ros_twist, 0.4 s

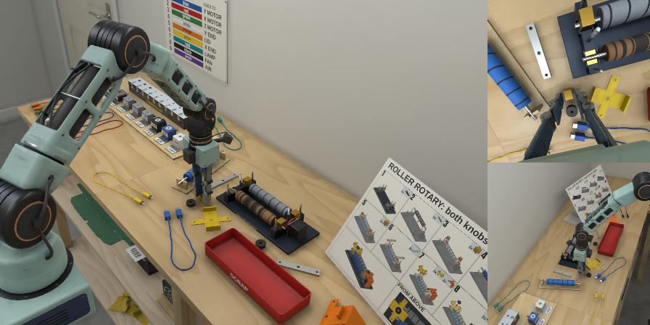R 552 182 33, 0 0 -100, 2 -100 0, 29. Base. Camera -72 -739 888, 54 63 -56, 77 -64 2

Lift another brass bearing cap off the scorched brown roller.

twist: {linear: {x: 0.023, y: -0.083, z: 0.125}, angular: {x: 0.00, y: 0.00, z: 0.00}}
gripper: {position: 0.024}
cmd_vel: {linear: {x: 0.000, y: 0.000}, angular: {z: 0.000}}
